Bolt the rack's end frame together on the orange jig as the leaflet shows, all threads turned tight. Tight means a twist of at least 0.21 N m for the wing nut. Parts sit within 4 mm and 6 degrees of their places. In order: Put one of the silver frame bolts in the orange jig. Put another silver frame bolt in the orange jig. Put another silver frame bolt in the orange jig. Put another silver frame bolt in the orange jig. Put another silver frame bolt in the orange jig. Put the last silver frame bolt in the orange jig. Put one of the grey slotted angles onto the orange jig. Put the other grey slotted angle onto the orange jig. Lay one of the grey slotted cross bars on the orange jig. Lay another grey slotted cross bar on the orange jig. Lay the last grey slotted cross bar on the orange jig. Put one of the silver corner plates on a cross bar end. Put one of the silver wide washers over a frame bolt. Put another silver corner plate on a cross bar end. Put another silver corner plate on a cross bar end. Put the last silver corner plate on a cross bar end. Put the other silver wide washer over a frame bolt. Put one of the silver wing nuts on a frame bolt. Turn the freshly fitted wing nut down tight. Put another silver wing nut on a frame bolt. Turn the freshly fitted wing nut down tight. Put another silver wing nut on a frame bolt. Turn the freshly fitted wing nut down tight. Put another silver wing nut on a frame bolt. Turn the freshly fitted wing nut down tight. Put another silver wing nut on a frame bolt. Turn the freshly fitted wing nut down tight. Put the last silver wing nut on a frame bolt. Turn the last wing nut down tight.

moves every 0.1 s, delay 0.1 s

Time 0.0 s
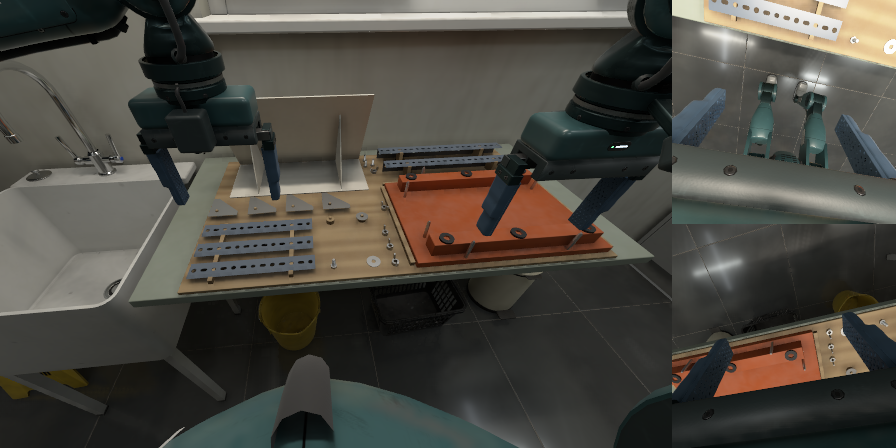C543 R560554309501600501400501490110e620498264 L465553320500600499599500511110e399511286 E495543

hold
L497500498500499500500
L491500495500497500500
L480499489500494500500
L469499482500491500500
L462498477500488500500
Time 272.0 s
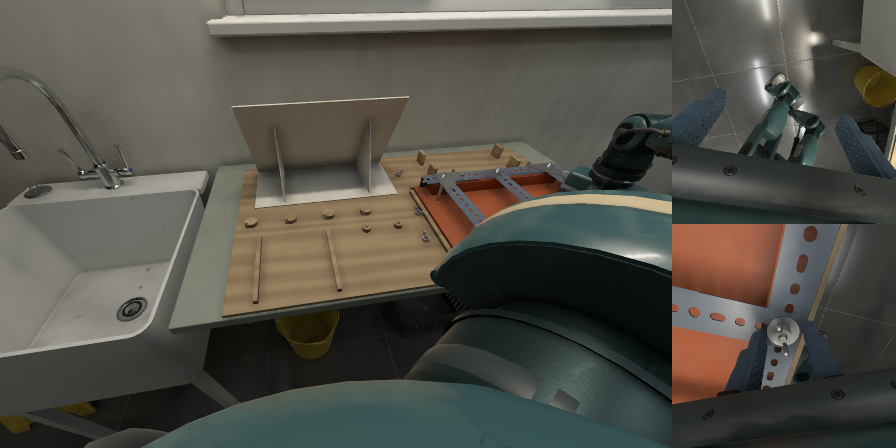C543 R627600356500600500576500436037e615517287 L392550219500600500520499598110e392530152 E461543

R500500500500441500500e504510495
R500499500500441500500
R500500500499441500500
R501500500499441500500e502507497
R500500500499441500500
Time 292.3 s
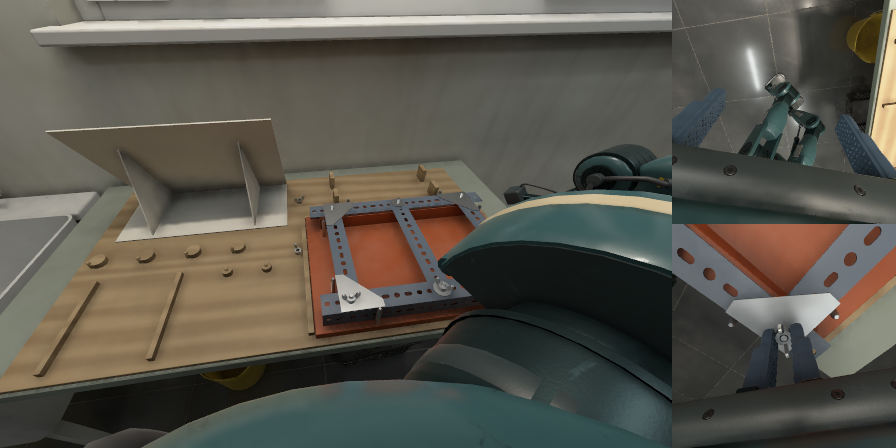C543 R589599325500600500565500576014e615514261 L392550219500600500520500598110e392530152 E461543

R499501499501560500500
R499501499501560500500
R499501499500559501500e499497501
R500501499500559501500
R499501499500559500500
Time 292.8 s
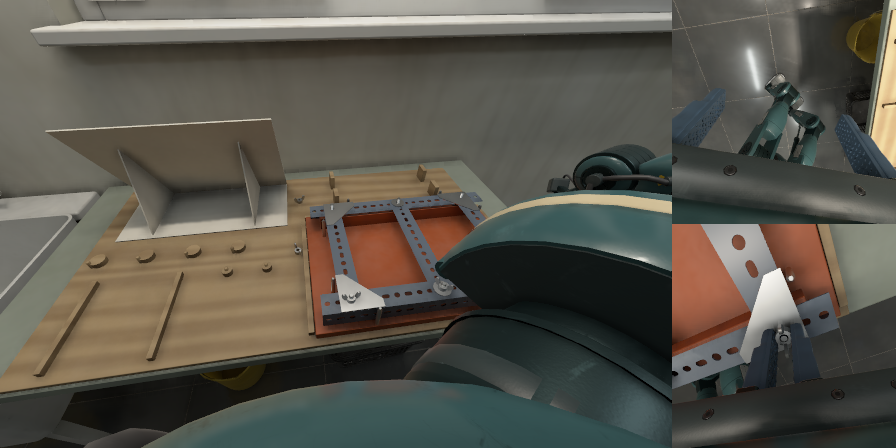C543 R589600325500600500597500474014e614512262 L392551219500600500520500598110e392530152 E461543

R499501499500559500500e498494504
R499501499500559500500
R499501499500560500500e498495504
R499501499500560500500
R499501499500554500522
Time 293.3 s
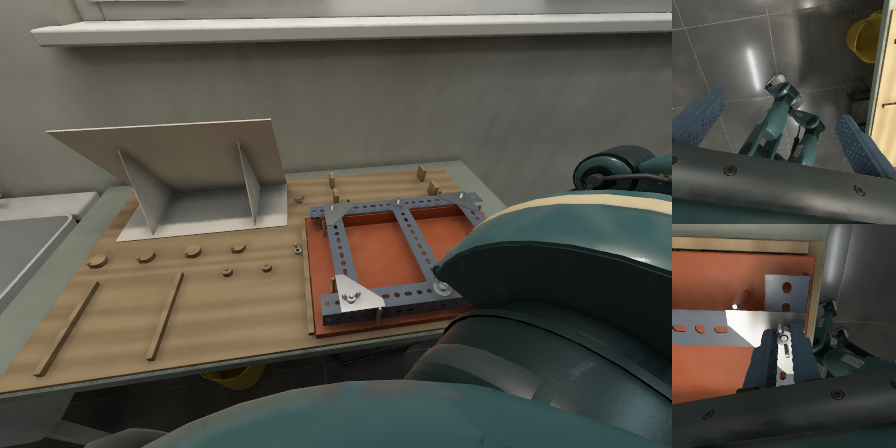C543 R589600325500600501518501402014e613508264 L392551219500600500520500598110e392530152 E461543

R499500499499527501500
R500498500499496500500e502504498
R501498500500470500500
R500499500500455500500
R500500500499449500500
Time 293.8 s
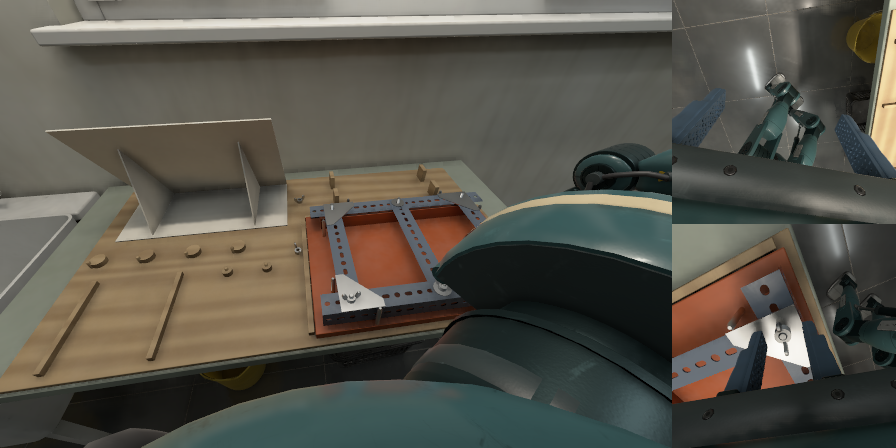C543 R589599325500600500512500401036e613508263 L392551219500600500520500598110e392530152 E461543

R500500501499448500500e503508498
R500500500500448500500
R500500500500448500500
R500500500500448500500e502506498
R500500500499448500500
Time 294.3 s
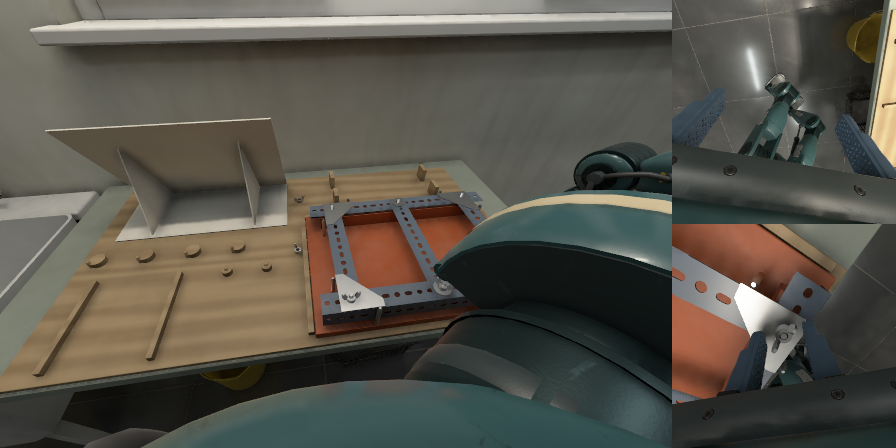C543 R589599325500600500590500455036e614511262 L392550219500600500520499598110e392530152 E461543

R500500500499448500500e502505499
R500500500500448500500
R500500500500448501500e502508496
R500500500499448500500
R501500500499448500500
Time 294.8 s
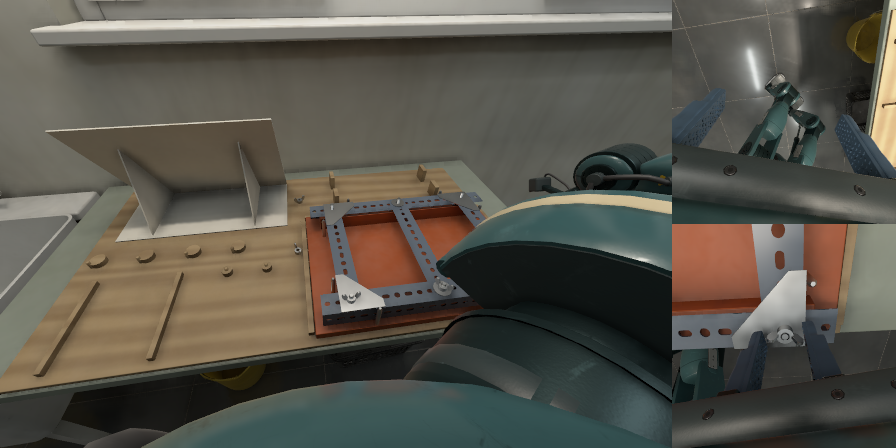C543 R589599325500600500587500550036e615515261 L392551219500600500520500598110e392530152 E461543

R500500500499448500463e502506498
R500500500500449500500
R500500500500452500500
R500500500499470500500
R500500500499489500500
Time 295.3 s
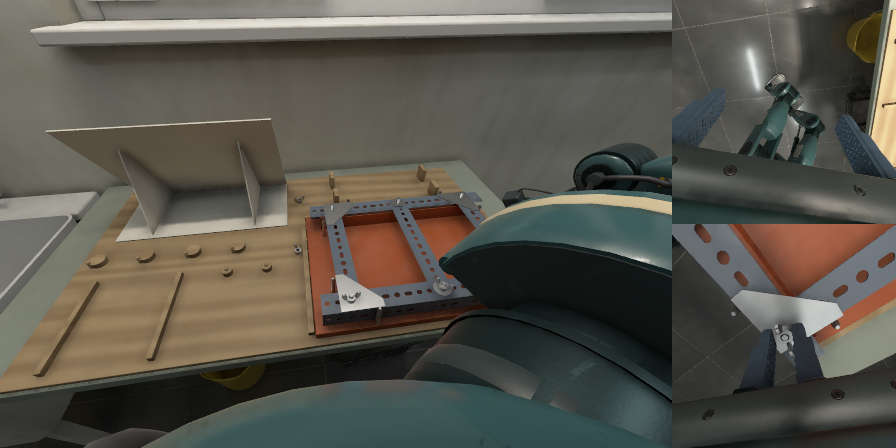C543 R589599325500600500513500599015e615516261 L392551219500600500520500598110e392530152 E461543

hold
hold
R500500500501525500500e500501499
R500500500501550500500
R500501500501559500500
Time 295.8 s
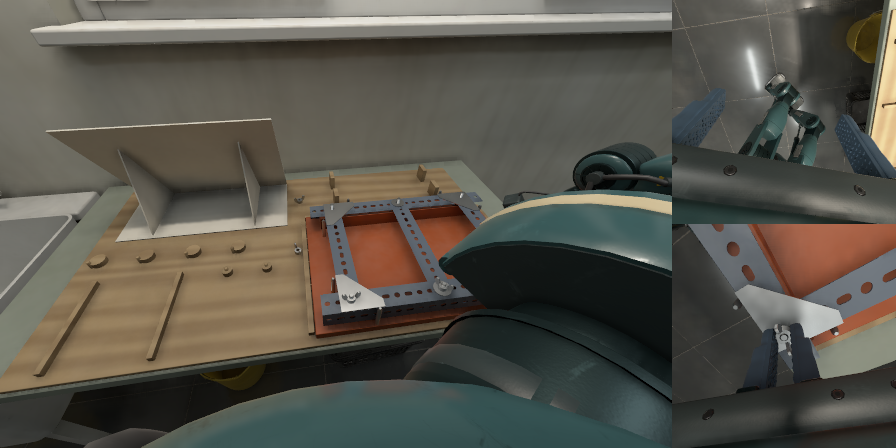C543 R589599325500600500533500594014e615516261 L392551219500600500520500598110e392530152 E461543

R500501500500559500500e499496501
R500500499500559500500
R499500499501559500500e498496502
R499501499501560500500
R499501500500560500500e499495504
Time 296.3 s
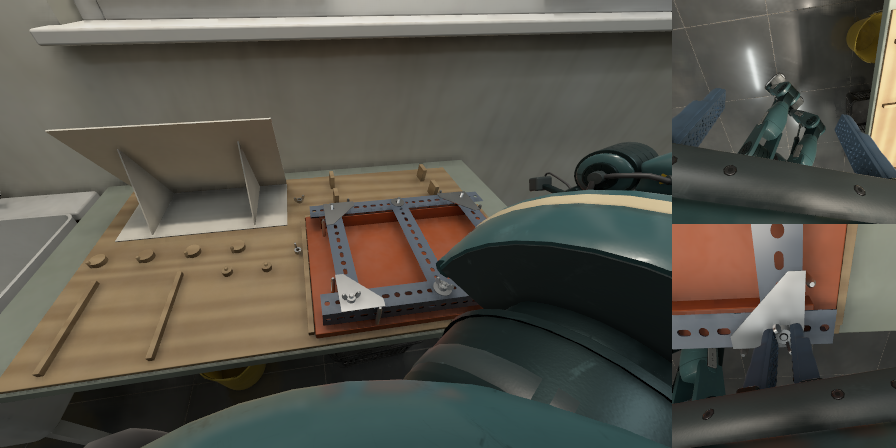C543 R589599325500600500599500511014e614513261 L392550219500600500520500598110e392530152 E461543

R499501500500559500500
R500501500500559500500e499496502
R500501500500559500500
R500501500500559500500
R500501499500560500500e498494502
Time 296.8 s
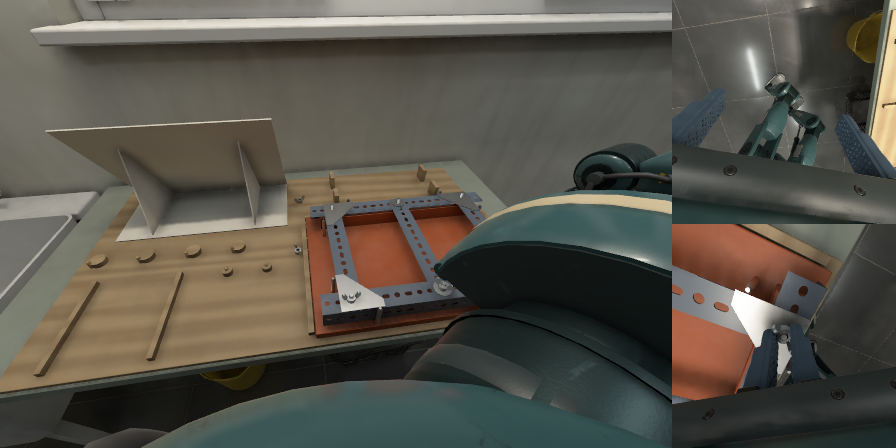C543 R589599325500600500553500415014e613509263 L392551219500600500520499598110e392530152 E461543

R500501499500554500523
R500501499500527500500
R500501500500496500500
R500500501500468500500
R500499500500449500500e502507497
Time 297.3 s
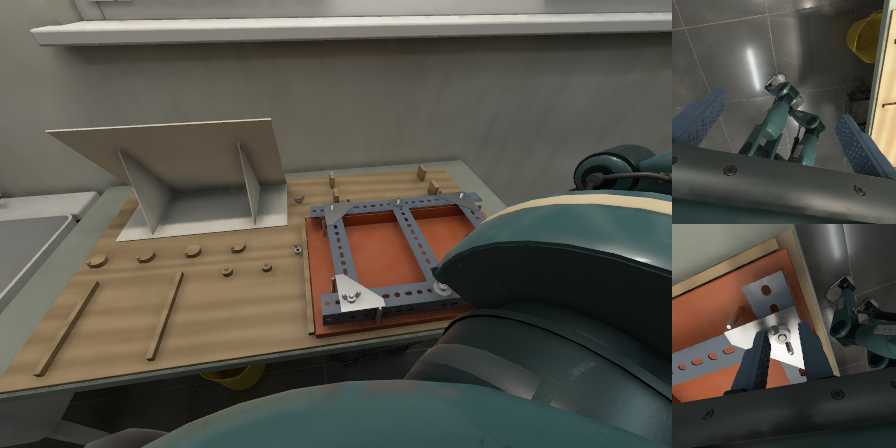C543 R589600325500600500510500400037e613508264 L392551219500600500520500598110e392530152 E461543

R500499500500442500500
R500500500499441500500e503507498
R500500500499441500500
R500500500500441500500e502508498
R500500500500441500500
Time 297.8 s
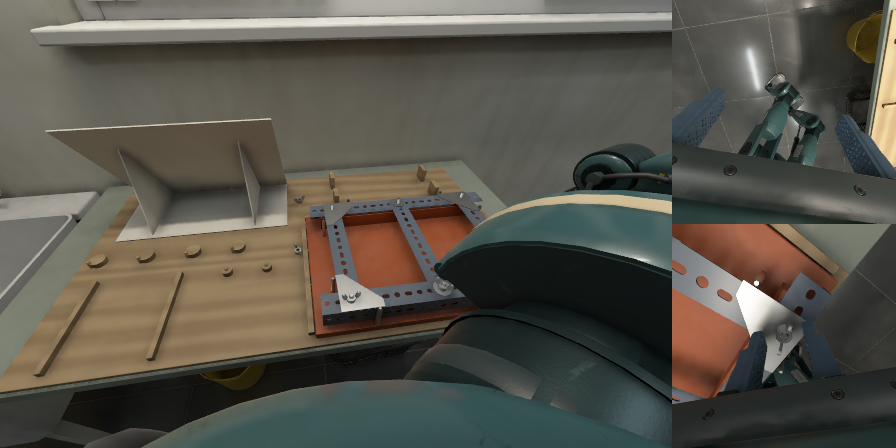C543 R589599325500600500593500463037e614512262 L392551219500600500520500598110e392530152 E461543

R500500500500441500500e502507498
R500500500499441500500
R500500500499441500500e502506498
R500500500500441500500
R500500500500440500463e501505497
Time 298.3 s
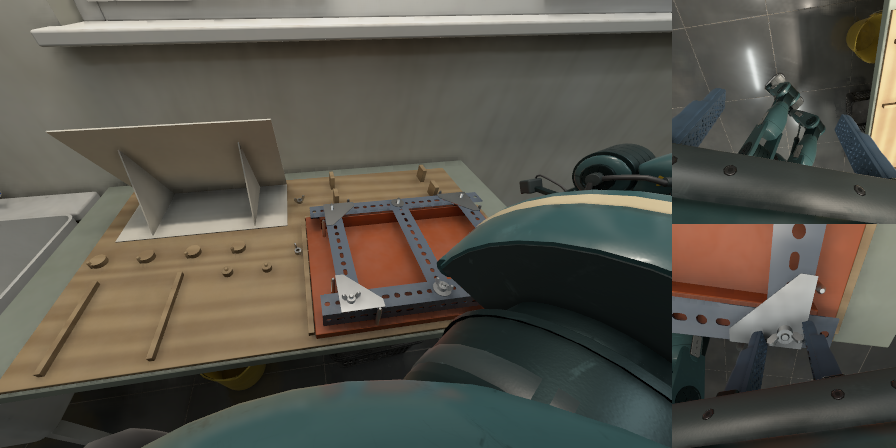C543 R589599325500600500574500567037e615515261 L392551219500600500520500598110e392530152 E461543

R500500500499441500500
R500500500499445500500e501504500
R500500500500466500500
R500500500500488500500
hold
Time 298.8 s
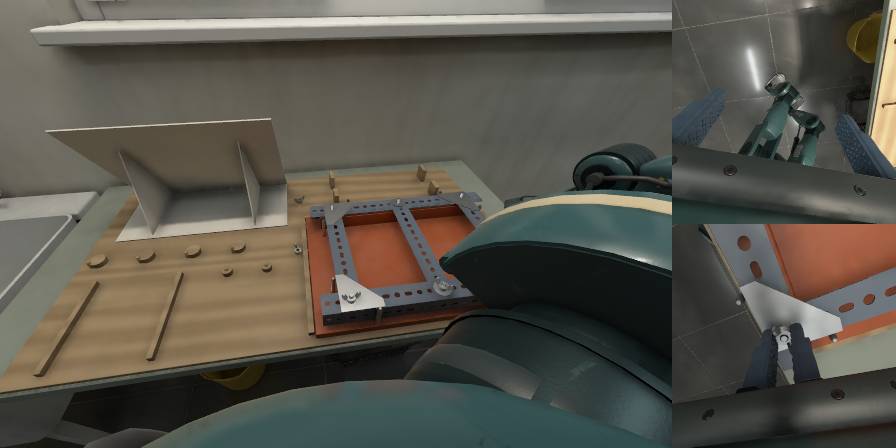C543 R589599325500600500497500600014e616517260 L392551219500600500520500598110e392530152 E461543

hold
hold
hold
R500500500500525500500
R500500500500550500500e500497500
R500500499500558500500
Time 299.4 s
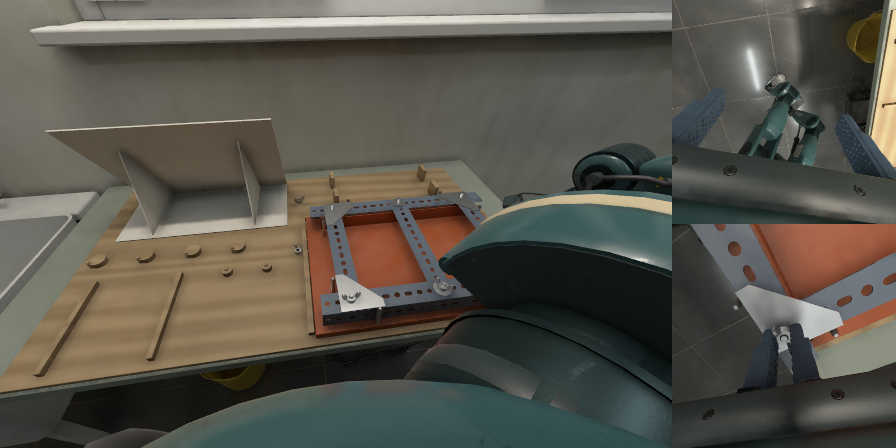C543 R589599325500600500533500595014e615516261 L392551219500600500520500598110e392530152 E461543

R500500499501559500500e499497500
R500500499501559500500
R500501499500559500500
R500501499500559500500e499496502
R500501499500559500500
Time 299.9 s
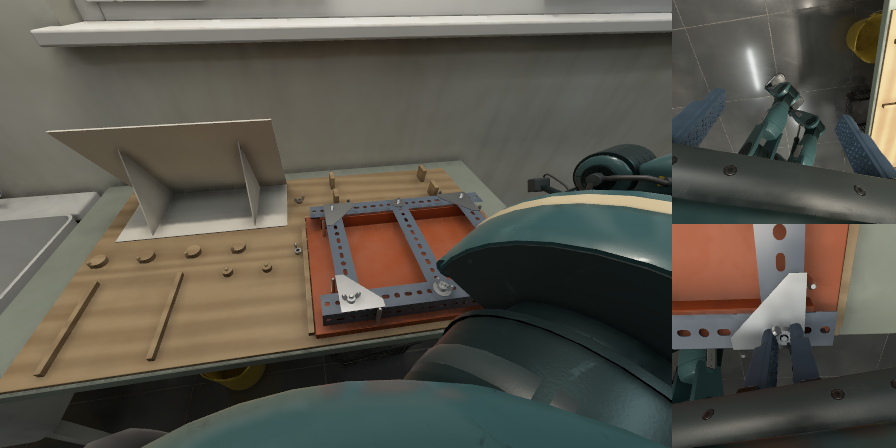C543 R589600325500600500599500512014e615514262 L392551219500600500520500598110e392530152 E461543

R500501499500559500500
R499501499500560500500e498494503
R499501499500560500500
R499501499500559500500e499496502
R499501499500559500500
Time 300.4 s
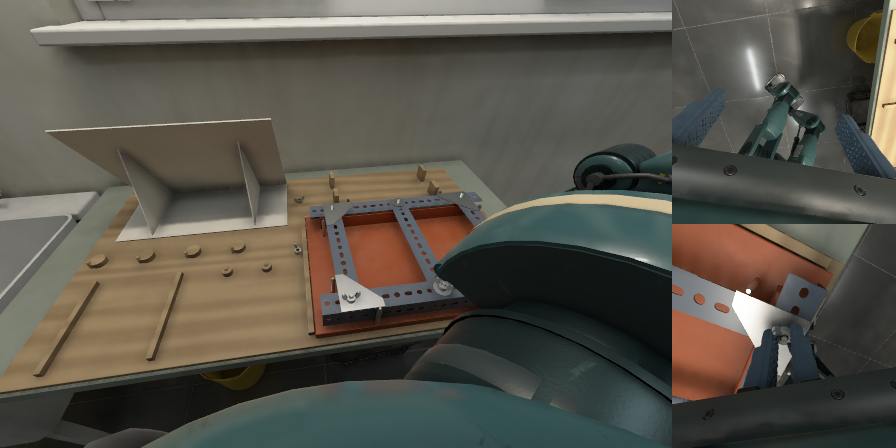C543 R590599325500600501554500416014e614510263 L392551219500600500520500598110e392530152 E461543

R499501499500554501523
R499501499500527501500
R500500499499495500500
R500500500499468500500e502505499
R500500501500450500500
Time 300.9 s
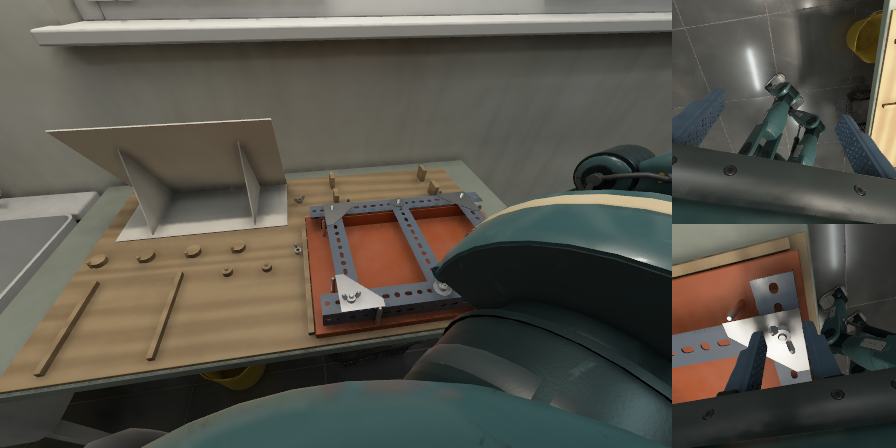C543 R589600325500600500532500405037e613509263 L392551219500600500520500598110e392530152 E461543

R500500500500442500500e503508496
R500499500500440500500
R500500500499441500500e502505499
R500500500499441500500
R500500500500441500500e502507497
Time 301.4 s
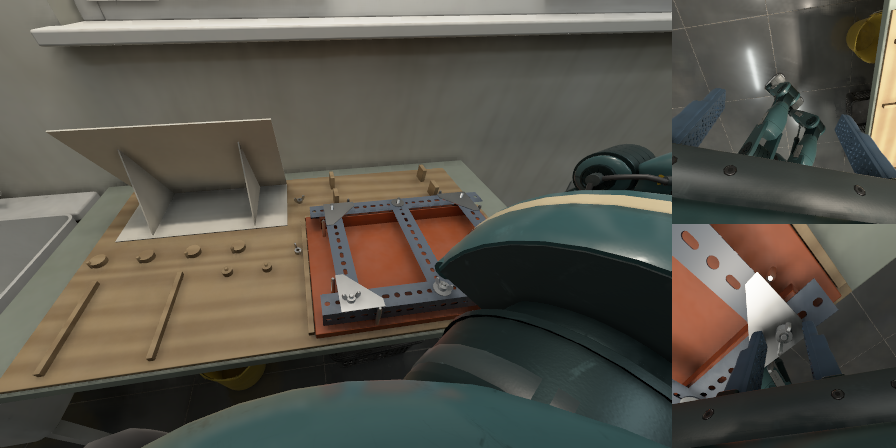C543 R589600325500600500599500487037e614512262 L392551219500600500520500598110e392530152 E461543

R500500500500441500500
R500500500499441500500e502506498
R500500500499441500500
R500500500500441501500e501506497
R500500500500441501463
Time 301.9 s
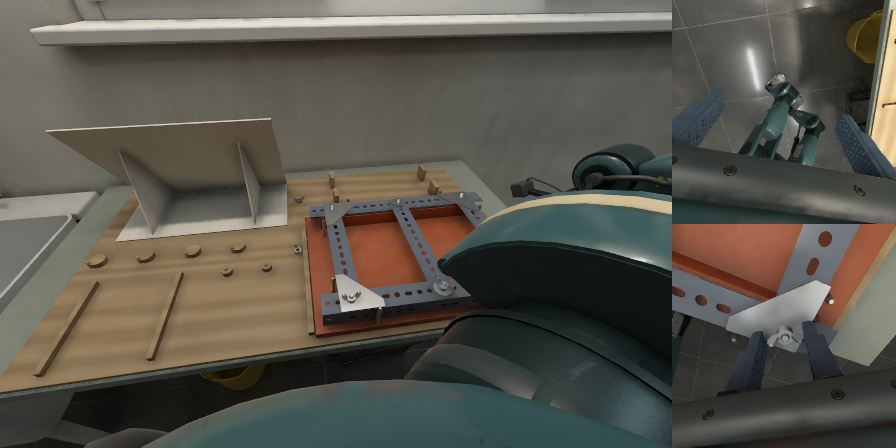C543 R589600325500600500555500583037e615516261 L392551219500600500520500598110e392530152 E461543

R500500500499441500500e502506499
R500500500499445499500
R500500500500466500500
R500500500500488500500
hold
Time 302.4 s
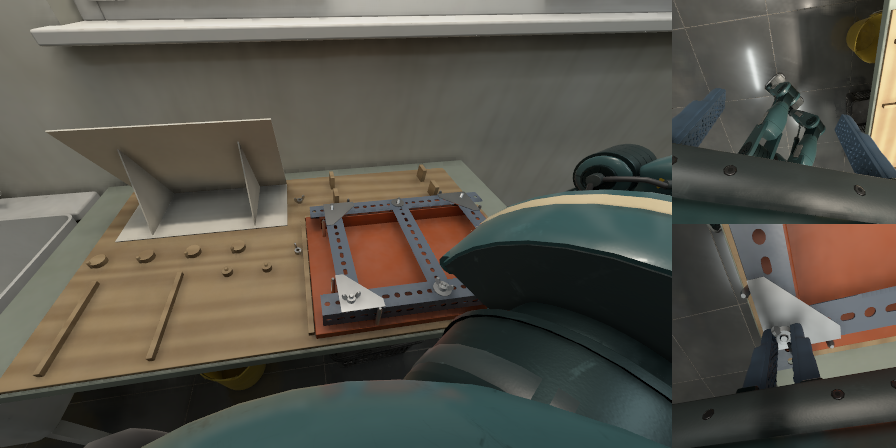C543 R589600325500600500483500599014e616517260 L392551219500600500520500598110e392530152 E461543

hold
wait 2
R500500500500525500500
R500500499500550500500e500498499
R500500499500558500500
R500500499501559500500
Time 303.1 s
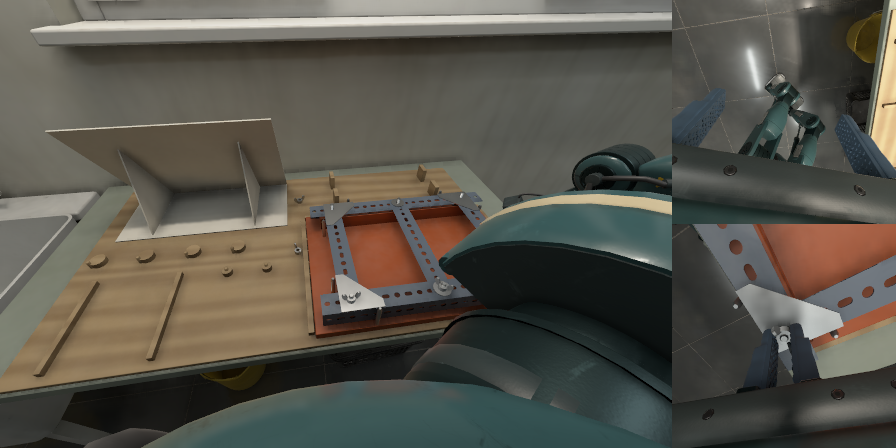C543 R589600325500600500531500595014e615516261 L392551219500600500520500598110e392530152 E461543

R500500499501560500500e498496502
R500500499500559500500
R500500499500559500500e499496502
R500500499500559500500
R499500499500560500500e499495502
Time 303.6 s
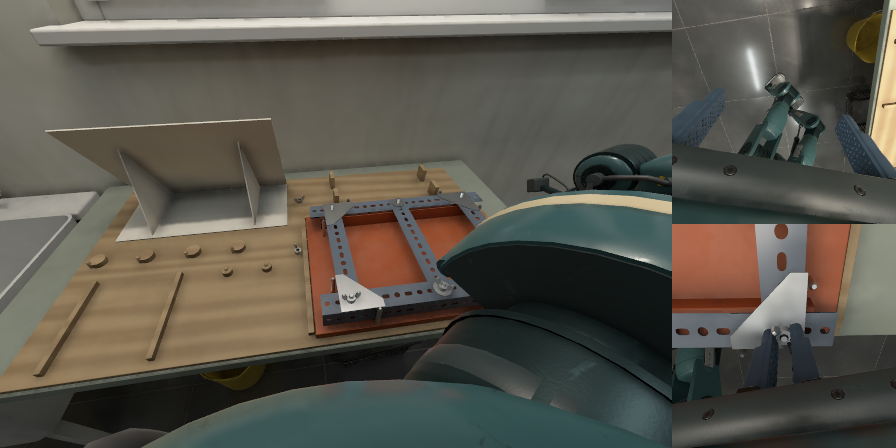C543 R589600325500600500599500514014e615513262 L392551219500600500520500598110e392530152 E461543

R499500499500560500500
R499500499500559500500e498495503
R499500499500559500500
R499501499500559500500e498494503
R499501499500554500523
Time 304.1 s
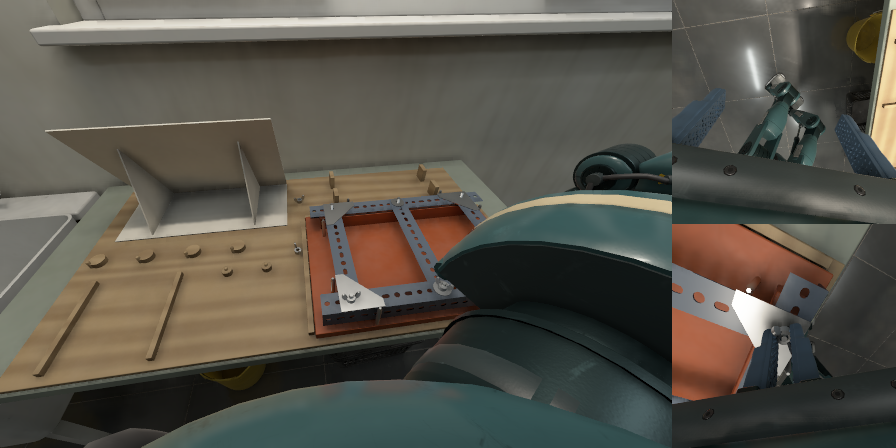C543 R589599325500600500555500417014e614510263 L392550219500600500520500598110e392530152 E461543

R499500499500527500500
R500500500500495500500
R500500500499468500500e503506498
R500500500499450500500
R500500501500442501500
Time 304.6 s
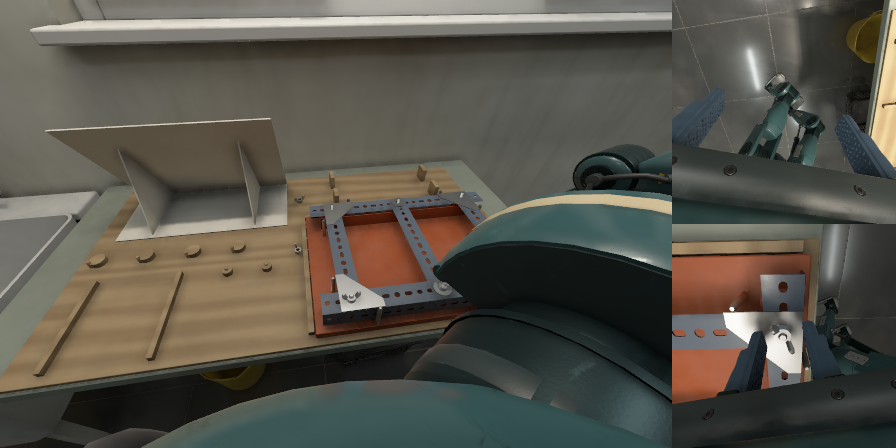C543 R589600325500600500552500415037e614511263 L392550219500600500520500598110e392530152 E461543

R500500500500441500500e502507497
R500500500500441500500
R500500500499441500500e502506498
R501500500499441500500
R500500500500440500500e501505498
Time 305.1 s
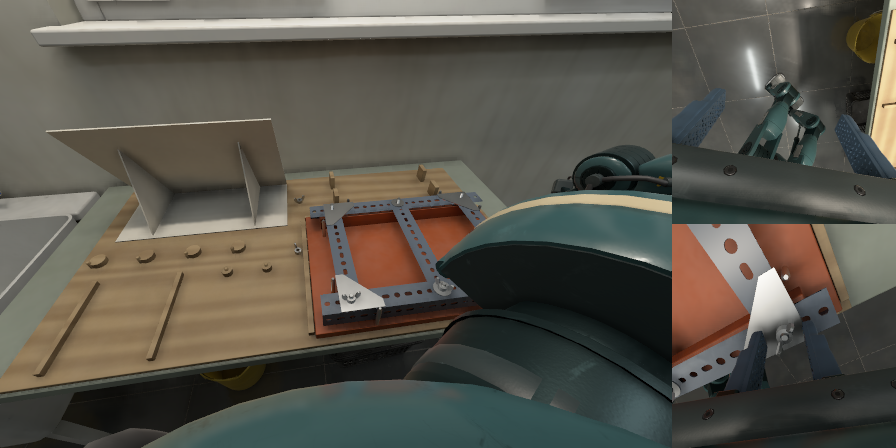C543 R589600325500600500600500510037e615514262 L392551219500600500520500598110e392530152 E461543

R500500500500441500500
R500500500499441500500e502506498
R500500500499441500500
R500500500499441500463e502505498
R500500500499441500500
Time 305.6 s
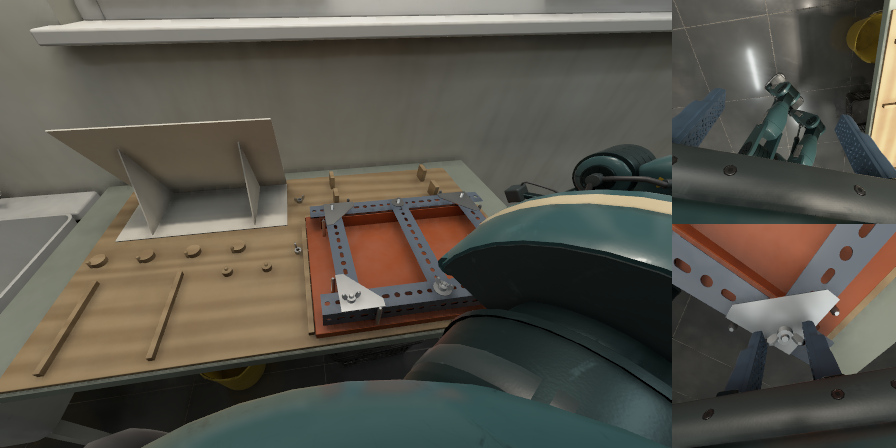C543 R589600325500600500534500594037e616516261 L392550219500600500520500598110e392530152 E461543

R500500500499445500500e501504499
R500500500500466500500
R500500500500488501500
hold
R500500500500500500500
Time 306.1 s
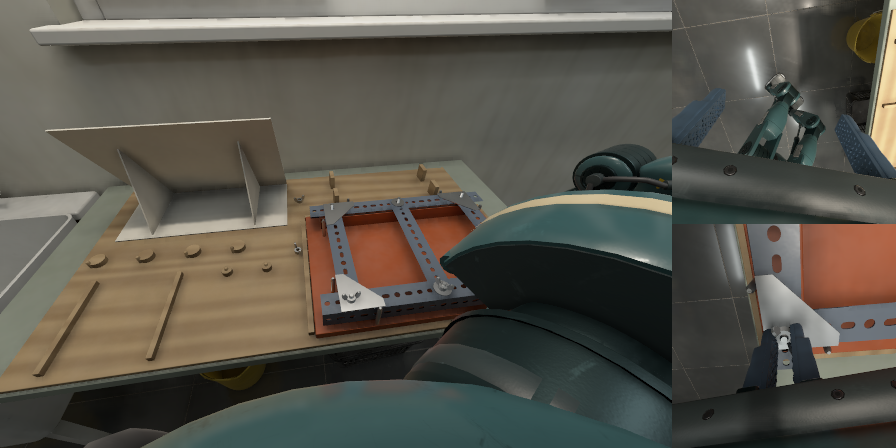C543 R589600325500600500471500596014e616517260 L392550219500600500520500598110e392530152 E461543

hold
hold
R500500500500525500500
R500500500500550500500e500497501
R500500499500559500500
R500500499501559500500
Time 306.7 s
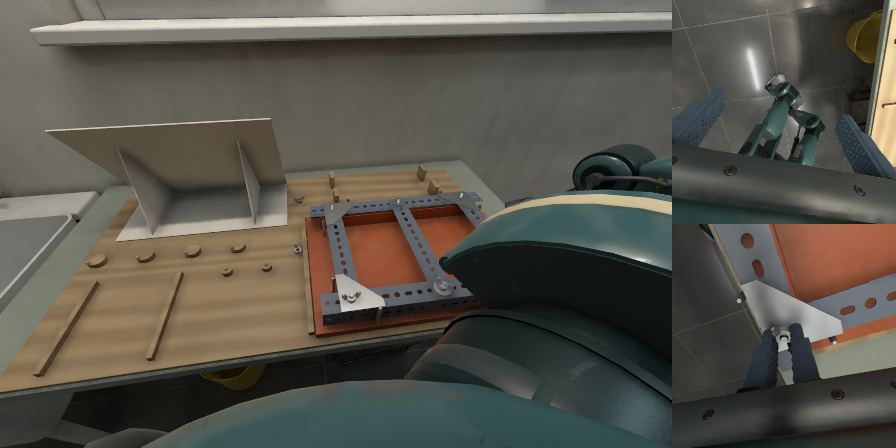C543 R589600325500600500518500598014e616516261 L392551219500600500520500598110e392530152 E461543

R500500499500559500500e499496501
R500500499500559500500
R500500499500559500500e499497502
R500500499500560500500
R500500499500560500500e498496503
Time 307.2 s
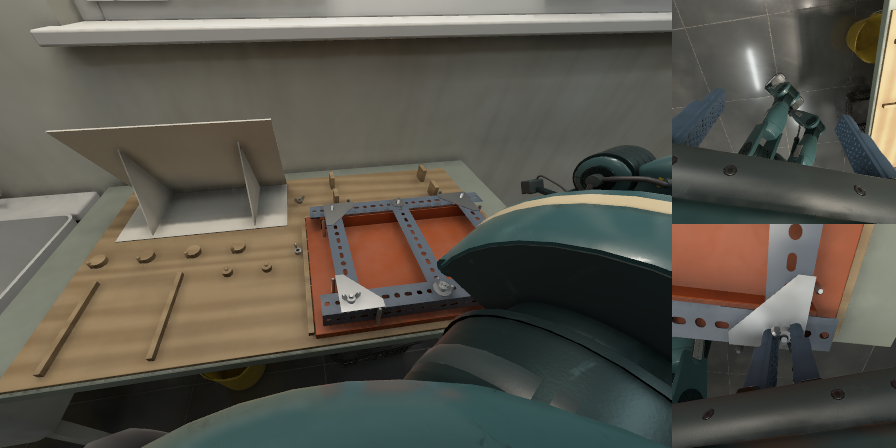C543 R589600325500600500596500527014e615514262 L392551219500600500520500598110e392530152 E461543

R499500499500559500500
R499500499500559500500e498495502
R499500499500559500500
R499500499500559500500e499496502
R499500499500554500523
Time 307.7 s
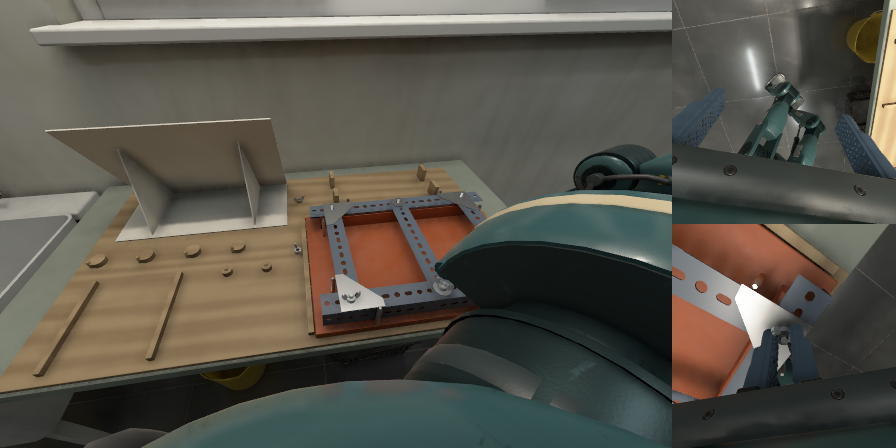C543 R589600325500600501566501424014e614511262 L392550219500600500520500598110e392530152 E461543

R499500499500527500500
R499500500499496500500
R500500500499468500500
R501500500500449500500e502506497
R500500500500442500500
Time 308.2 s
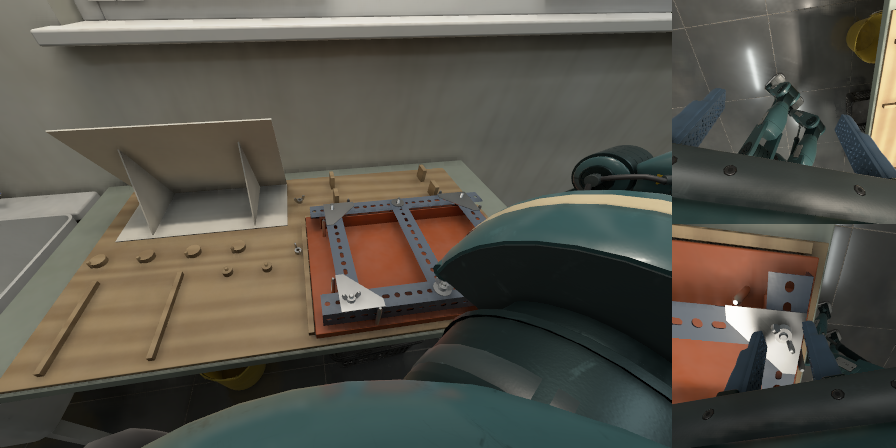C543 R589600325500600500563500422037e614511263 L392551219500600500520500598110e392530152 E461543

R500500500499441500500e503507496
R500500500499441500500
R500500500500441500500
R500500500500441500500e502506497
R500500500499441500500
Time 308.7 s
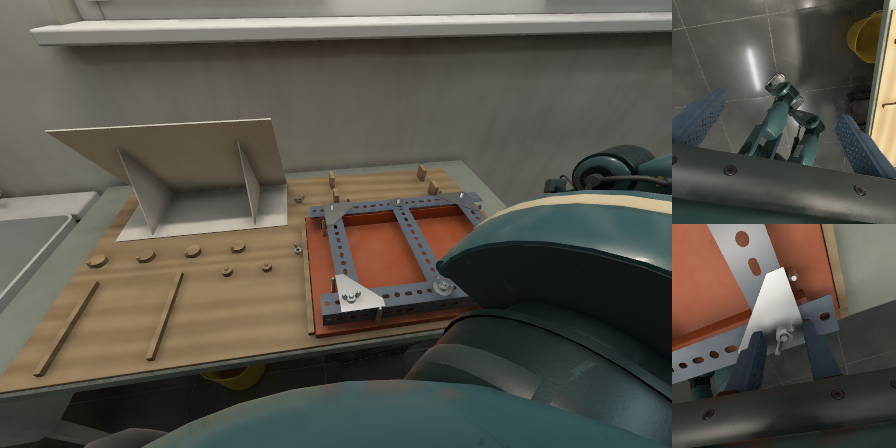C543 R589600325500600500597500522037e615514261 L392551219500600500520500598110e392530152 E461543

R500500500499441500500e501506500
R500500500499441500500
R500500500499441501500e501504499
R500500500499440501463
R500500500500441500500e501506498
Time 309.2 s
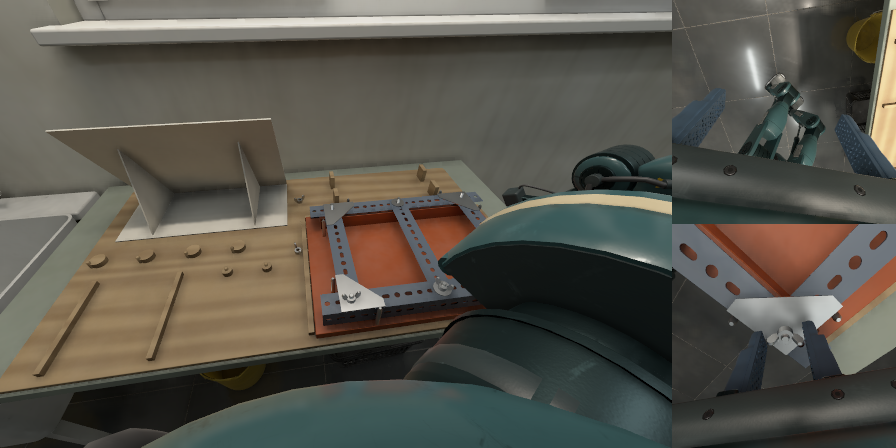C543 R589600325500600500522500598037e616516261 L392551219500600500520500598110e392530152 E461543

R500500500500445500500
R500500500500465500500
hold
hold
hold
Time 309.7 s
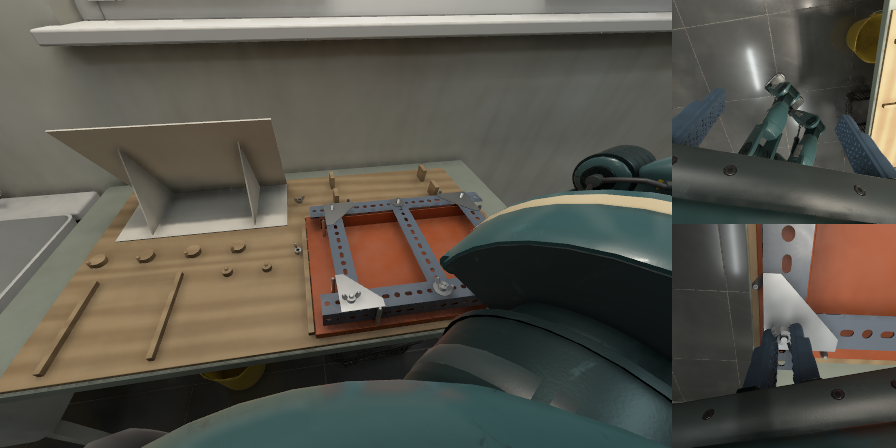C543 R589600325500600500459500591014e616517260 L392551219500600500520500598110e392530152 E461543

hold
hold
R500500500500525500500e500500501
R500500500500550500500
R500500500500558500500e500498501
R500500499500559500500
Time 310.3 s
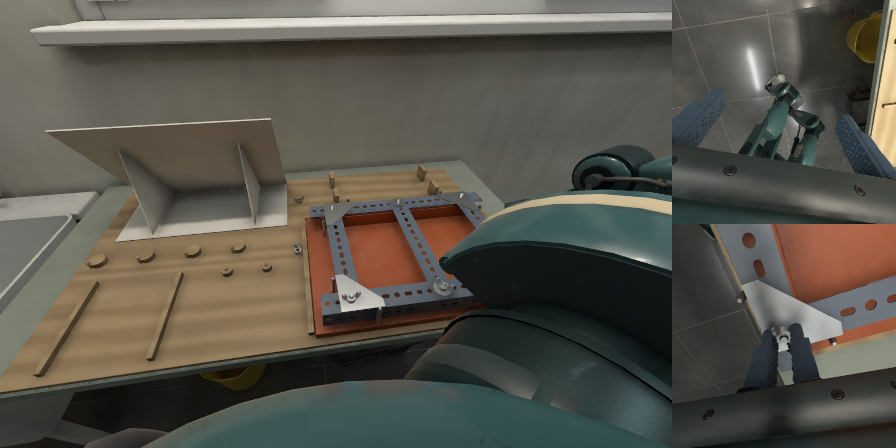C543 R589600325500600500517500599014e616517261 L392551219500600500520500598110e392530152 E461543

R500500499501559500500
R500500499501559500500e498496501
R500500499500560500500
R500500499500559500500e499497502
R500500499500559500500
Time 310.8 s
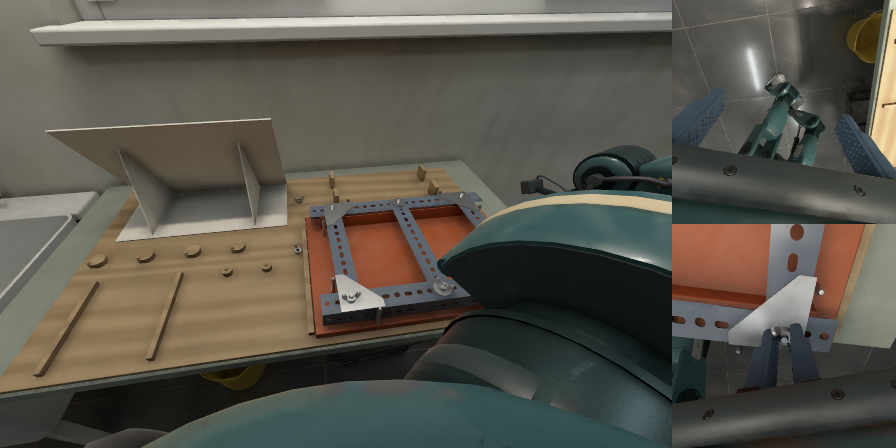C543 R589600325500600500596500528014e615514261 L392551219500600500520500598110e392530152 E461543

R500500499500560500500e499496502
R499500499500559500500
R499500499500559500500
R499500499500559500500e498495503
R499500499500554500523
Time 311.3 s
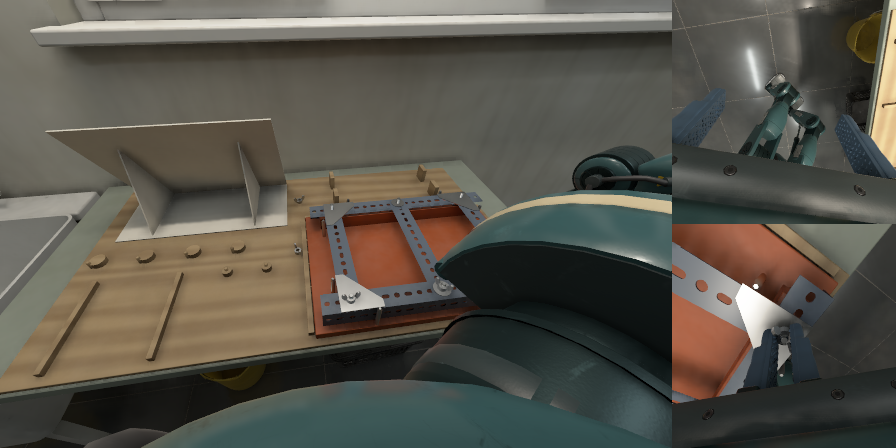C543 R589600325500600501567500426014e614511263 L392551219500600500520500598110e392530152 E461543

R499500499500527500500
R499500499500496500500
R500500500499468500500e502504499
R500500500499449500500
R500500500499442501500e503507496
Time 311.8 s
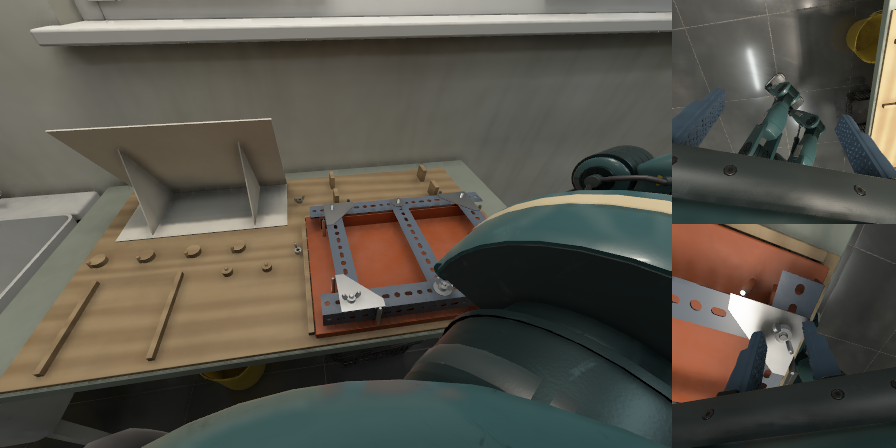C543 R589600325500600500580500440037e614512263 L392551219500600500520500598110e392530152 E461543

R500500500500441501500
R501500500500441500500e501505498
R500500500499441500500
R500500500499441500500e502506499
R500500501500441500500
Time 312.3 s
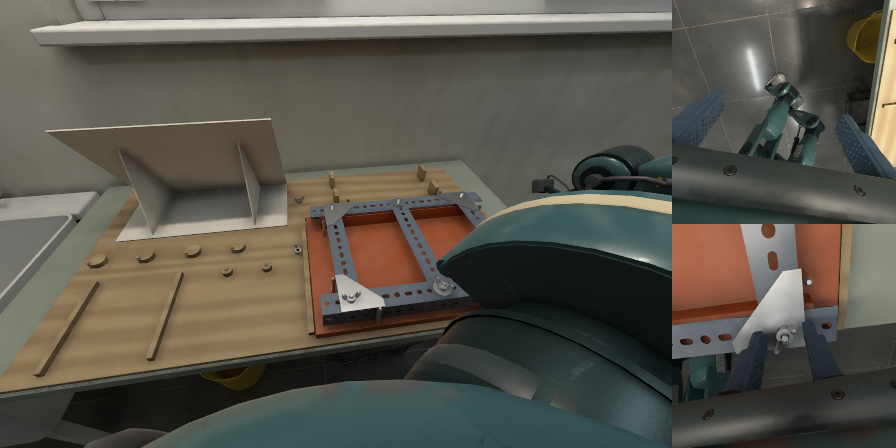C543 R589600325500600500589500545037e615515262 L392551219500600500520500598110e392530152 E461543

R500500500500441500500e501505498
R500500500499441500500
R500500500499441500500e502505497
R500500500500441500463
R500500500500441501500e501505497
